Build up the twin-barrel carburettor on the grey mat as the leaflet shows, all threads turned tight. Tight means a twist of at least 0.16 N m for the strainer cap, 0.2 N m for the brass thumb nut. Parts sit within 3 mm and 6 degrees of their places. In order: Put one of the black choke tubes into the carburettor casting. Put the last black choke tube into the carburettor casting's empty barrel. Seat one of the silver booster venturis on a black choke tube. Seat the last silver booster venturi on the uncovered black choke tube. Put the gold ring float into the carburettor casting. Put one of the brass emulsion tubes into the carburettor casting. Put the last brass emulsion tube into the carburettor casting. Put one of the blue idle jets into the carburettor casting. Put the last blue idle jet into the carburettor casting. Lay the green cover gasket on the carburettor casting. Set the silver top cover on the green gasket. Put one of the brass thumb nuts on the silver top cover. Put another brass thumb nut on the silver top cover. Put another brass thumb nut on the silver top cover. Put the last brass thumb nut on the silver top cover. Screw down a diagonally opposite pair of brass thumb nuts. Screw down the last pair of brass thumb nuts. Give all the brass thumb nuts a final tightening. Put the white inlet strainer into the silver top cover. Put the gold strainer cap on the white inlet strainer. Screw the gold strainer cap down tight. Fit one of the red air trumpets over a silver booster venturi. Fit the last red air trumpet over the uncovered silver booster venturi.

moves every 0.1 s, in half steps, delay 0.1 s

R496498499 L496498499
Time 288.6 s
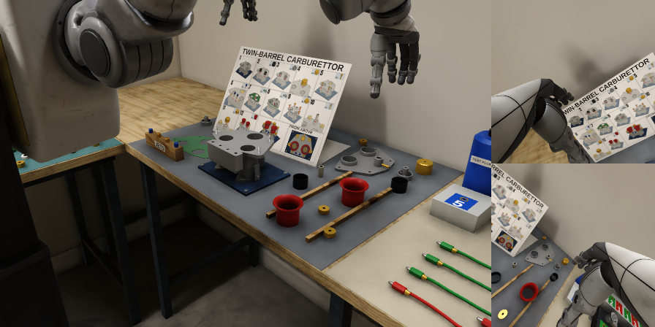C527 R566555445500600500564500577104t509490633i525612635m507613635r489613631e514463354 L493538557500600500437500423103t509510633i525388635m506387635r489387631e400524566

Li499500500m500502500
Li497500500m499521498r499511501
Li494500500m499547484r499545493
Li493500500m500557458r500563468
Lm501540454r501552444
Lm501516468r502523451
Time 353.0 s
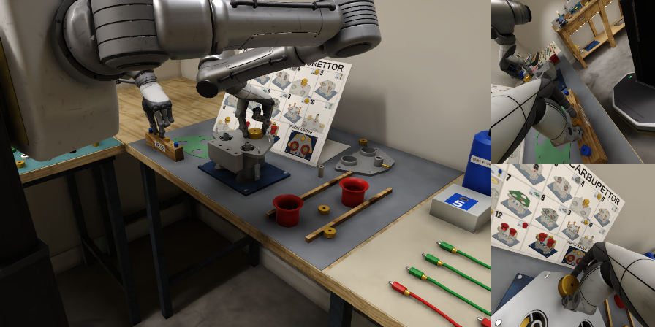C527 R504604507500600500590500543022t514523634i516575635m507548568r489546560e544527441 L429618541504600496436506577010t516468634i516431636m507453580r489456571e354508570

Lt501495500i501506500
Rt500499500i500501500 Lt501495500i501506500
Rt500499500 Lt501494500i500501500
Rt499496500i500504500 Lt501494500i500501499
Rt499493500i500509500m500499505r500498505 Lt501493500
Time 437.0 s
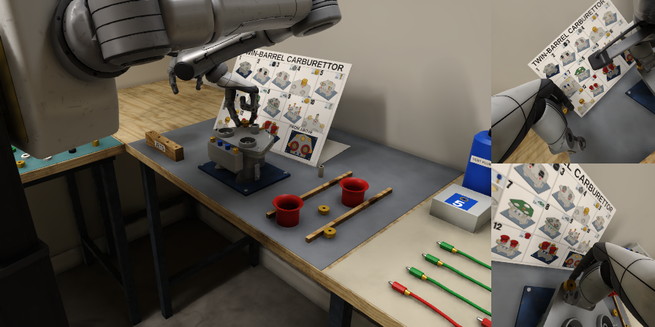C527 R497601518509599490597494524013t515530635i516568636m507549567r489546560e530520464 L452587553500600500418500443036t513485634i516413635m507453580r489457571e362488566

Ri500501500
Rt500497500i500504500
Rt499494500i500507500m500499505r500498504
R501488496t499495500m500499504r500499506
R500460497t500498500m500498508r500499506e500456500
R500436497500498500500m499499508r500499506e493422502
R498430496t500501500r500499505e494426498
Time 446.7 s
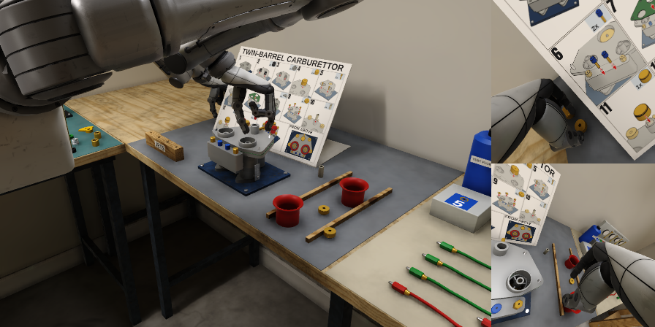C527 R504586469507599489599494508020t514525634i517576636m507547580r489543571e528505409 L474624599500600500424500435021t514476634i517423635m507453580r489456571e393523542

L499518493
L499508493
hold
hold
L499498496
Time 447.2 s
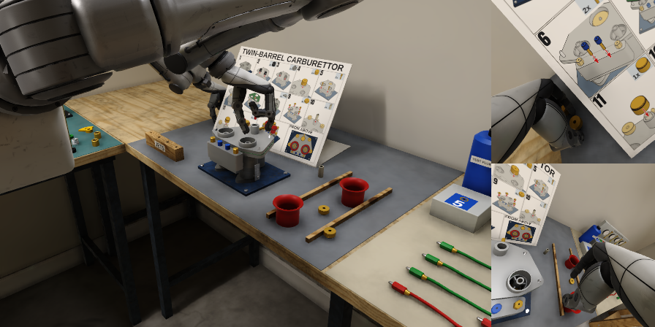C527 R504586469507599489599494508020t514525634i517576636m507547580r489543571e528505409 L474628598500600500424500435021t514476634i517423635m507453580r489456571e393527542

hold
hold
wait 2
L499496493
L499496490
hold
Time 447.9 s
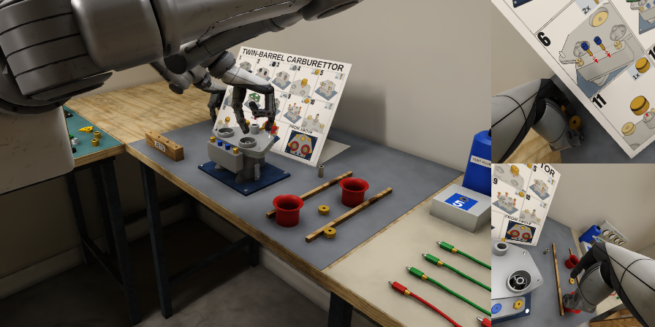C527 R504586469507599489599494508020t514525634i517576636m507547580r489543571e528505409 L474628598500600500424500435021t514476634i517423635m507453580r489456571e393527542

hold
hold
R512504483501494501500t500499500i500501500 L497498497t500498500i499502500
R528514468501488501500 Lt501496500i500503500
R545532449504480502500 L497498494500502500500i500504500
R558546436506474503500e545522405 Lt501497500i500504500
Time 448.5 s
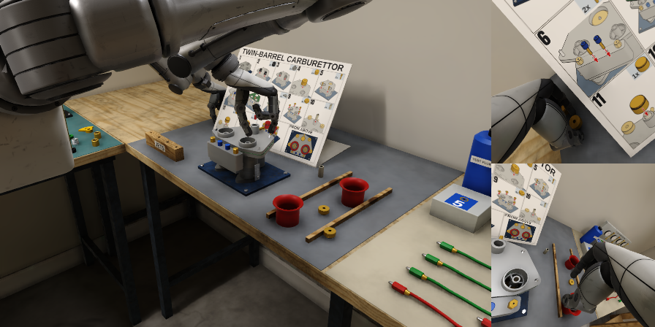C527 R506587467507599489599494511021t514525634i517577636m507547580r489543571e530506405 L474628598500600500424500435020t514475634i516424635m507453580r489456571e393527542

R564554431506472506500e543522389 Lt500497500i499504500
R564556431506472506500e535526386 Li499504500
R564558431504472504500 Lt500497500i500504500
R564558431504472504500 Li500505500
R562558432506472506500 Lt500497500i500503500
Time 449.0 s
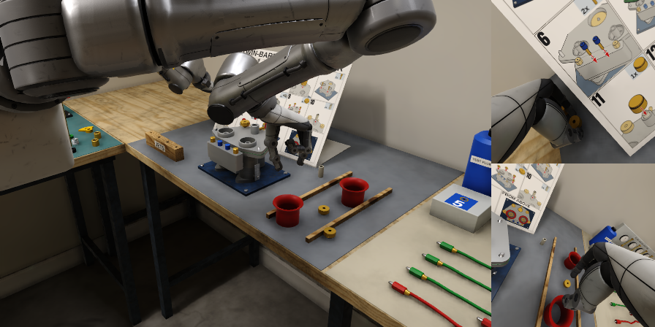C527 R522600451505600495594497535022t514524634i517577636m507547580r489543571e541512376 L474628598500600500424500435012t515470634i516429635m507453580r489456571e393527542

R562556432506472506500e503518387 Lt500499500
R564556434504472504500e497514398 Lt500492498i501508497m500500498r500500498
R561556439504472504500e493512412 Lt501486496i502514495m500500496r500500497
R546548450504480504500 L499494496t501484495i502516494r500500497
R529536467503486503500 L497490494500498500500t501483495m500500497r500500497
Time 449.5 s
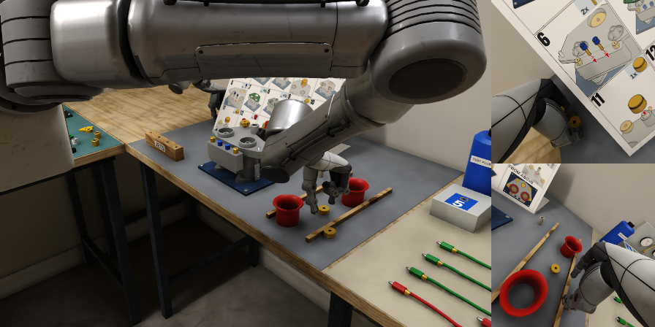C527 R540618432501600499580500560022t514524634i517577636m507547580r489543571e541517347 L474628598500600500424500435009t515469634i517433635m507453578r489456569e393527542

R513518485 L486480491500496500500t501484495i502515495m500500497r500500497
R503504494 L472472485499494499500t501484495m500500497r500500497
L451462469499490499500t501484495m500500497r500499497
L435454452500486500500t501484495m500500497r500499497
L433448439500484500500t501484495m500500497r500499497e411462508
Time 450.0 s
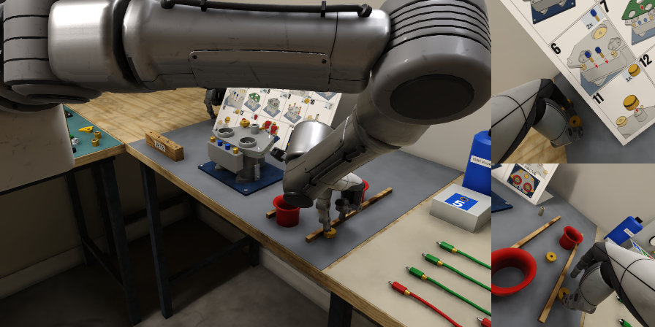C527 R544623427500600500576500565022t514524634i517577636m507547580r489543571e540519341 L469622594500600500427500432009t516468634i517433635m507453574r489456565e383523544

L441450429499482499500t501484495m500500497r500499497e426458501
L451452423497482500500t501484495m500500497
L459454414499484501500t501484495m500499497r500499499
R500498500 L472454410499484501500t501484495r500499499
L482460406499482501500t501484495
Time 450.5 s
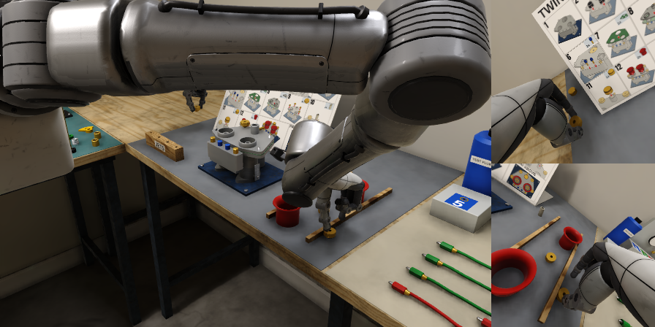C527 R544623427500600500576500565022t514524634i517577636m507547580r489543571e540519341 L454609575501600501439501421009t516468633i517433635m507452569r489454561e361513544

L495464402497482503500t501484495e513480499
L506468400497484503500t501484495e531484501
L518472400499484501500t501484495e547490502
L528476402499482501500t501484495
L538480403499482501500t501484495
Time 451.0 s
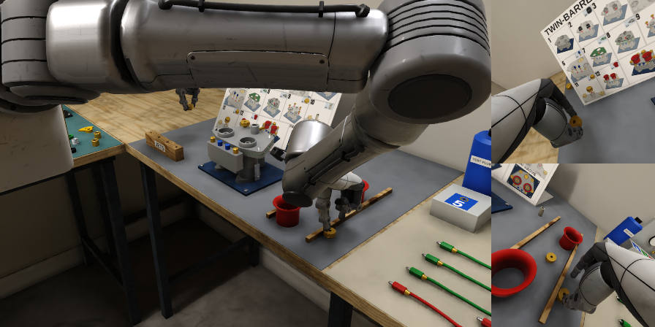C527 R544623428500600500576500565022t514524634i517577636m507547580r489543571e540519342 L454599550501600501453501412009t516468633i517433635m507452568r489454560e363508544

L545484405499484501500t501484495
L550486408499484501500t501484495e605504491
L553490411500482503500t501484495e613504486
L556494416500484503500t501484495e617506477
L555500425499486501500t501484495
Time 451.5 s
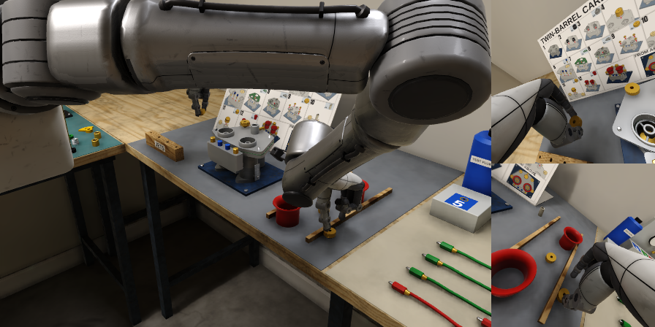C527 R544623428500600500576500565022t514524634i517577636m507547580r489543571e540519341 L466595525501600500468501405009t516468633i517433635m507452568r489454560e387510543

L544506444500488500500t501484495
L526512467500492500500t501484495
L510512485t501484495
L500508497t501484495
L497504500t501484495
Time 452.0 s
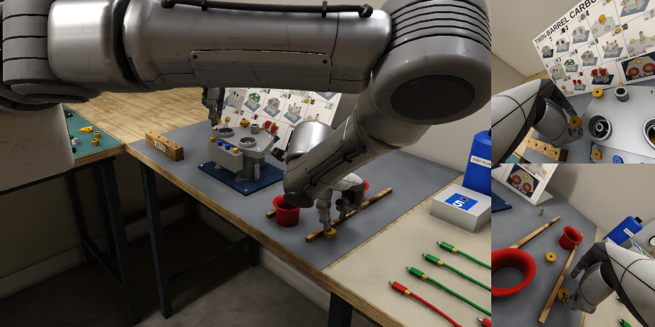C527 R544623427500600500576500565022t514524634i517577636m507547580r489543571e540519342 L477597512500600500477500403009t516468633i517433635m507452568r489454560e405514538

Lt501484495
Lt501484495
Lt501484495
Lt501484495
Lt501484495
L494498503t501484495
R497498503 L494498506t501484495
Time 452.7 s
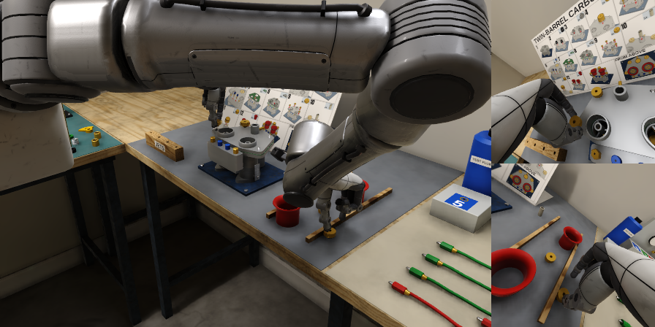C527 R544623427500600500576500565022t514524634i517577636m507547580r489543571e540519342 L477598512500600500477500403009t516468633i517433635m507452568r489454560e405514538

L496500504t501484495
R497496503 Lt501484495
Lt501484495
R497498500 Lt501484495
R494500497 Lt501484495
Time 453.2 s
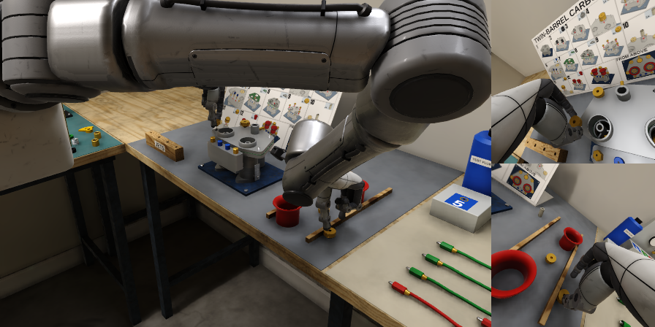C527 R544623428500600500576500565022t514524634i517577636m507547580r489543571e540519342 L476598513500600500477500403009t516468633i517433635m507452568r489454560e404514538

R487504490 L499498499501500501500t501484495
R481510483 L500500500501500504500t501484495
R485520487 L500504500501500504500t501484495
R492526494 L499504501t501484495
R496518498 L499506501t501484495
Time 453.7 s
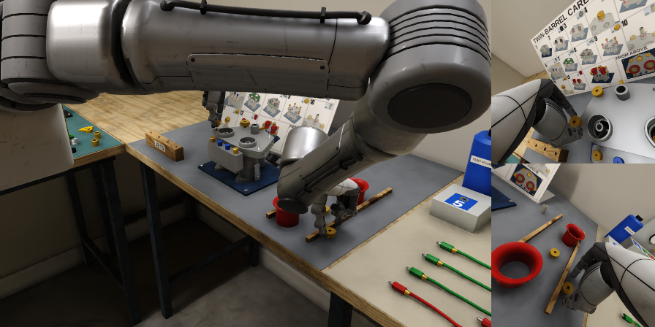C527 R541626425500600500576500565022t514524634i517577636m507547580r489543571e540522341 L477599513498600501477500403009t516468633i517433635m507452568r489454560e406515538

R497506500 L497508500t501484495
L497506500t501484495
L497504500501504499500t501484495
L496504498501528499500t501484495e481496507
Re501498507 L496500498500552500500t501484495
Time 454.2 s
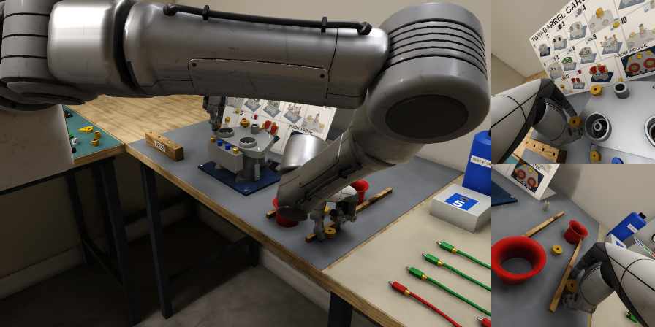C527 R541628425500600500576500565022t514524634i517577636m507547580r489543571e540524341 L477601513498600502476501403009t516468633i517433635m507452568r489454560e406516537

L496498498500564500500t501485496
L497500500499568499500t501485496
L497500500499568499500t501485496
L496500498499568499500t502484495e445486512
L497500500499568499500t502484495
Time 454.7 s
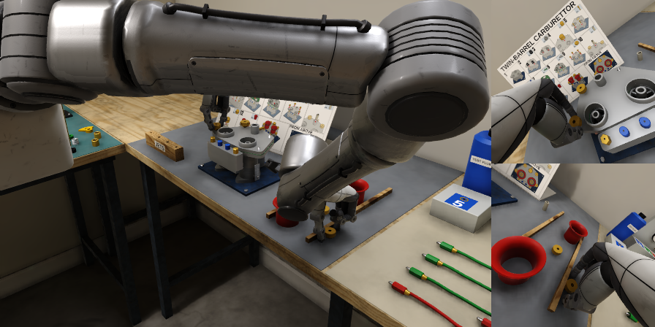C527 R541628425500600500576500565022t514524634i517577636m507547580r489543571e540523341 L477601513499600503428501431009t516468634i517433635m507452568r489454560e393513542

L497498500499568499500t501484495
L497498500499568499500t501484495
L497498500499562499500t501484495
L497498500499540499500t501484495
Lt501484495
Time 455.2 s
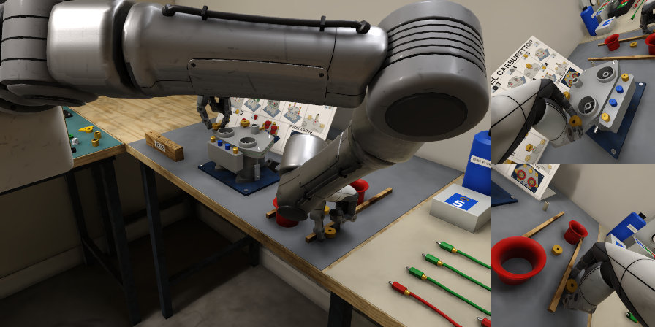C527 R541628426500600500576500565022t514524634i517577636m507547580r489543571e540523341 L476601513501600503401501486009t516467633i517433635m507452568r489454560e381508543

Lt501484495
Lt501484495
Lt501484495
Lt501484495
R499498499 L500500500t501484495
R500498497 Lt501484495
Lt501484495
Lt501484495
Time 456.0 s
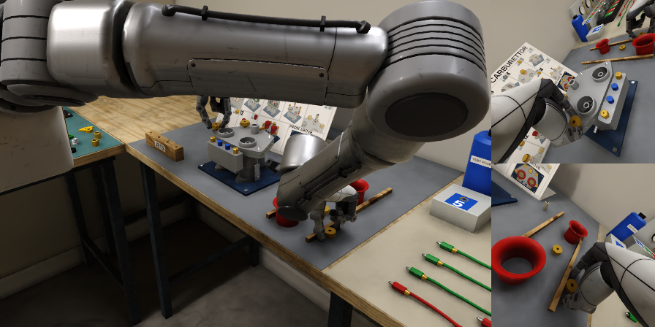C527 R541628425500600500576500565022t514524634i517577636m507547580r489543571e540523341 L476601513501600502400501492009t516468633i517433635m507452568r489454560e381508543

Lt501484495
Lt501484496
Rt501505500i500496500 L499500499t501492498i501508498
Rt501506500i499494500 L499500499500502500500t500499500i500500501
Rt501506500 Lt500501500i500499500
Rt501505500i500494500
Rt501505500i501493500 Li500499499
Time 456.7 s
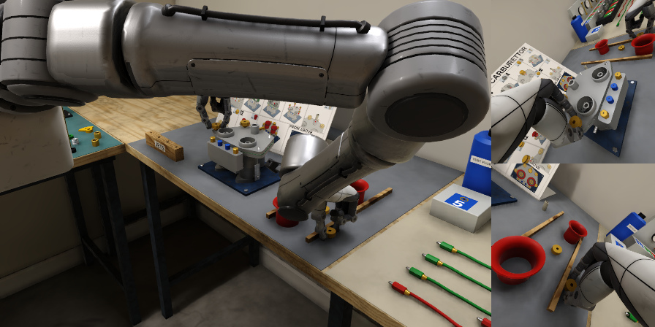C527 R541628425500600500576500565013t515530634i516572636m507547580r489543571e540523341 L477601513501600502400501493012t515470634i516432635m507452568r489454560e381507543

Rt501505500i501493500 Lt500501500
Rt500504499i500495499 Lt499504500i500495500m500500501r500500501
Rt501511497i501489496m500500498r500500498 Lt499507500i500493501m500500502r500502505
Rt502517494i503483493m500500496r500500497 L497486500500498500500t499505500m500502508r500503507
Rt502518494i503483494r500500497 L497466503500494500500t500502500i500496500m500501509r500503507e503466494
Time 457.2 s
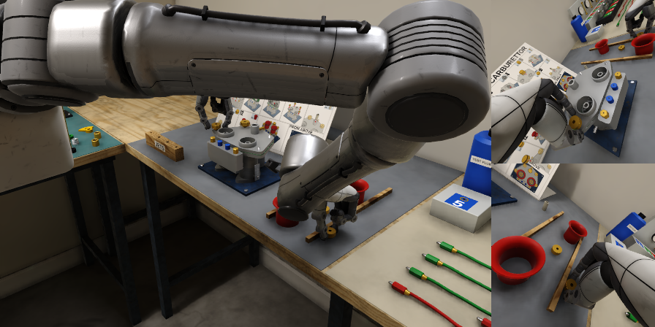C527 R541628425500600500576500565009t515532635i516568636m507547579r489543570e540523341 L477601513501600502400501493020t514475634i516425635m507452569r489455563e381508543

Rt502519494i503482494m500500497r500500497 L487452518500488500500m500501508r500501506e490454493
Rt502519494m500500497r500500497 L469450543499480501500m500500505e460458496
R497496500t502518494m500500497r500500497 L455458565499474501500e446468496
R496494501t502518494m500500497r500501497 L449468579499470501500r500500501e441476496
R497480503500498500500t502518495m500500497r500501497 L447476584500468500500e441482496
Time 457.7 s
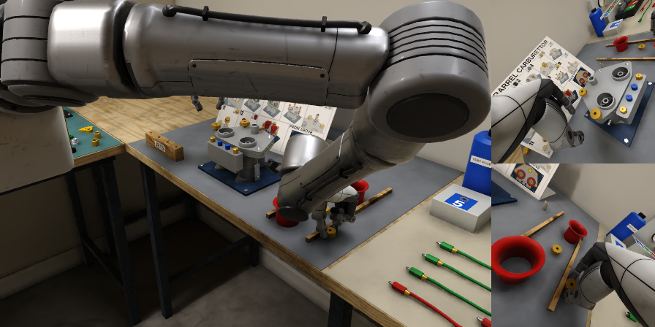C527 R541628425500600500576500565008t516533634i517568635m507547573r489544565e540523341 L470590524500600501403501476021t514476634i517423635m507454580r489457571e372498542

R496458504500494500500t502518495m500500497r500501497 L446480585500468500500e442488494
R491438517500490500500t502518495m500500497r500501497 L444484584500470500500e451488492
R482424539500486500500t502518495m500501497 L444488584499470501500
R473424562500484500500t502518494r500501499e505450543 L453492573500474500500
R469436577500482500500t502518494m500501499r500501499e507456562 L468500553500480500500
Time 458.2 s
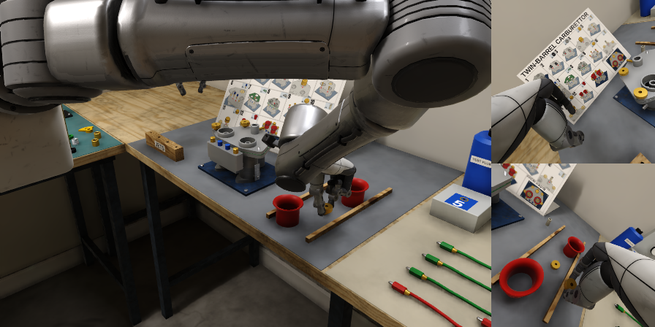C527 R539614431500600500570500571009t516533634i517568636m507548569r489545561e540515341 L456586547500600500414500449021t514476634i517423635m507454580r489457571e356494540

R466448586500482500500t502518494e505466578 L481506529500488500500
R464458590500482500500t502517495e504474585
R463464591500482500500t502517495e501480585
R460468594500482500500t502518495e497482592
R458472595500482500500t502518495e492484593
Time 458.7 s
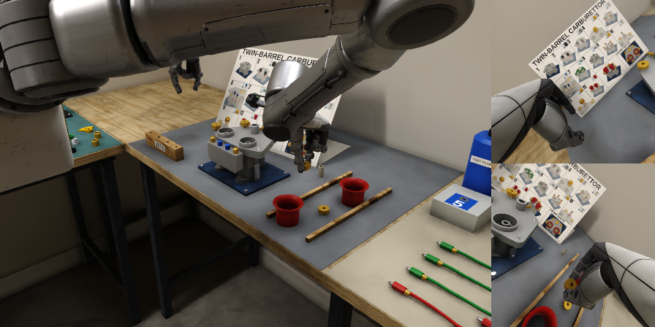C527 R529602456500600500557500582009t516533634i517568636m507548568r489546560e541506361 L452587553500600500418500443021t514476634i517423635m507454580r489457571e352494540

R460476597501482499500t502518494e487486596 L499498499
R461480595501484499500t502518494e484490590
R461482595503484500500e478492590
R461484595503482500500
R461486595501482499500
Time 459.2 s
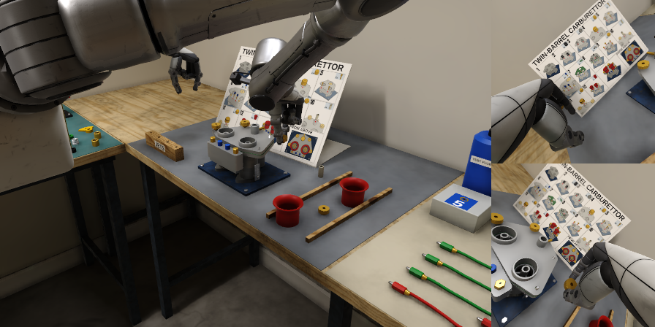C527 R520597480500600500544500590009t516533634i517568636m507548568r489546560e537501386 L452587553500600500418500443021t514476634i517423635m507454580r489457571e352494540

R467496578500486500500
R476506553501490501500
R488510528503494500500e489514529
R497510508
R500506497
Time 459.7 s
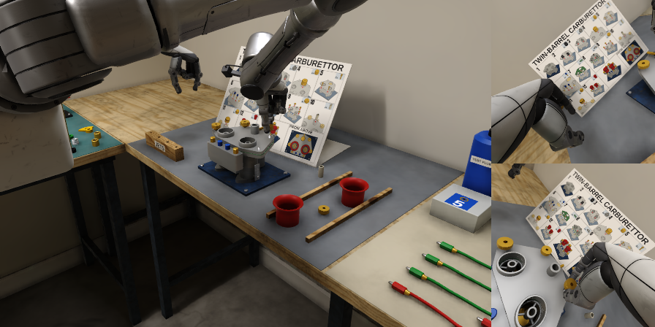C527 R512598500500600500533500594009t516533634i517568636m507548568r489546560e531502402 L452587553500600500418500443021t514476634i517423635m507454580r489457571e352494540

hold
hold
hold
hold
R502498496
R503498494 L500496494
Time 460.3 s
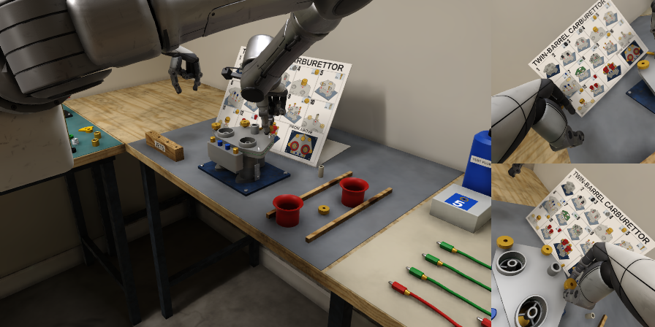C527 R512598499500600500533500594009t516533634i517568636m507548568r489546560e531503403 L452587553500600500418500443021t514476634i517423635m507454580r489457571e352494540

hold
L502496496
hold
hold
R500500494
R502502493500500497500
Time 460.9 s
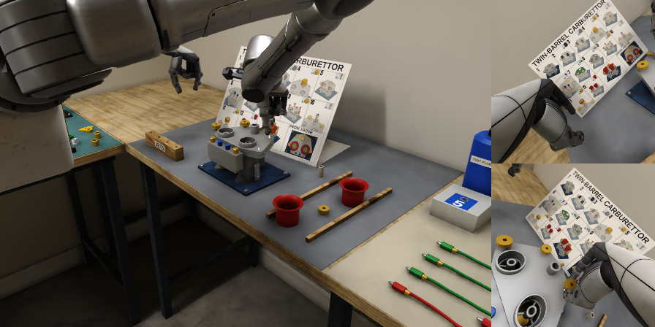C527 R513598499500600500533500594009t516533634i517568636m507548568r489546560e531503402 L452587552500600500418500443021t514476634i517423635m507454580r489457571e352494540

R500502494
R499504496
R500506497
R500508497
R500508497
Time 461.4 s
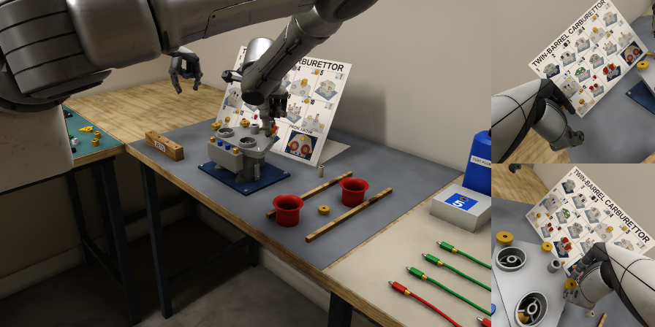C527 R513600498501600500533500594009t516533634i517568636m507548568r489546560e531504402 L452587552500600500418500443021t514476634i517423635m507454580r489457571e352494540

R500506497501504501500
R499502496501528501500
R499500496500554500500e487510529
R500500497499564499500
R500500497499566499500 L499498499
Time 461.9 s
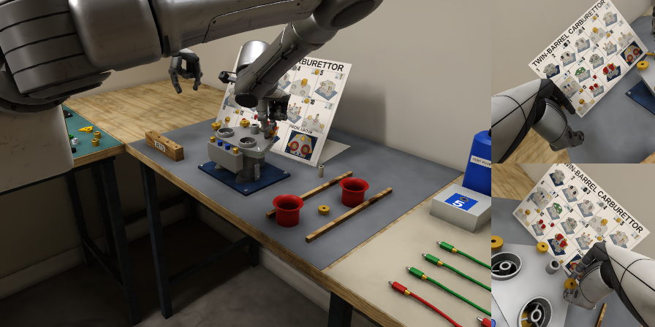C527 R513601499500600500551500586009t516534634i517568636m507548568r489546560e531507405 L452586552500600500418500443021t514476634i517423635m507454580r489457571e352494540

R499500496500568500500e472508549
R499500496500568500500
R500500497499568499500
R499500496499568499500e462516556
R499500496499566499500
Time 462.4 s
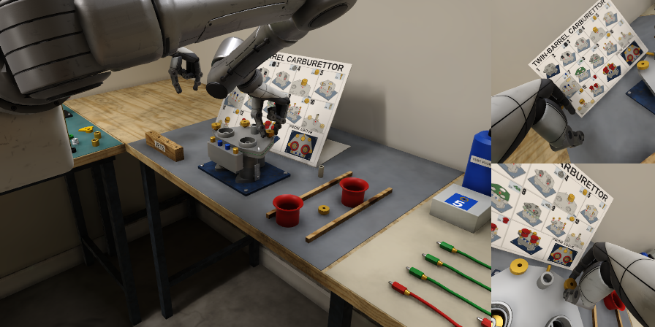C527 R513601499500600500592500539009t516533634i517568636m507548568r489546560e524509416 L452587553500600500418500443021t514476634i517423635m507454580r489457571e352494540

R499500496499562499500
R499500496499540499500
hold
hold
hold
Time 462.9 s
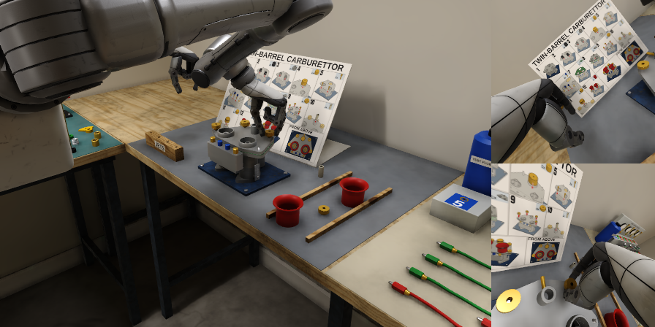C527 R513601499501600500600499497009t516534634i517568636m507548568r489546560e518513425 L452587553500600500418500443021t514476634i517423635m507454580r489457571e352494540

Rt502513497i501486496
R499500496500500500500t501504499i500495499
Rt500499500i501500500
Ri501500500
Rt500499500i500500499
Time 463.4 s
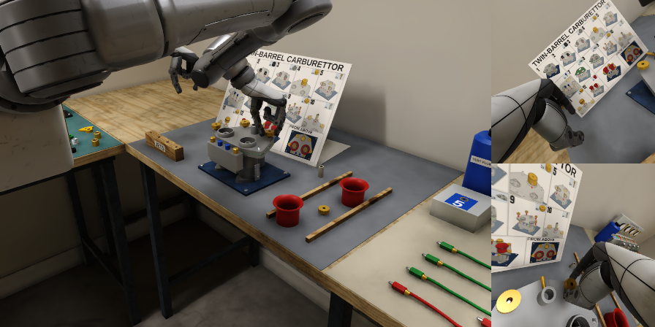C527 R513601499501600500600499497010t516533634i517570636m507548568r489546560e517513425 L452587553500600500418500443021t514476634i517423635m507454580r489457571e352494540

Rt500499500i500500499
R500498497t500497500i500502500
R500494497t499494500i500507500m500499504r500499503
R502472496500496500500t499494500i499507500m500499507r500498506e502480496
R504452490500490500500t499495500i499504500m500498508r500498508e507464487
